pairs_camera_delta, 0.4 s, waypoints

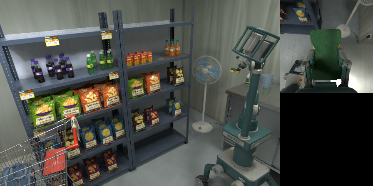R 1029 -252 1968, -38 47 80, 79 -28 54, 42. Base. Camera 1782, -6 -92 -39

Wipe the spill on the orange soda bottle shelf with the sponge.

position x=-63 y=-52 z=-65 rotation rx=+1.1 ry=-0.1 rz=+1.5 grip=-2 | base forward=+0 left=+0 turn_left=+0.0
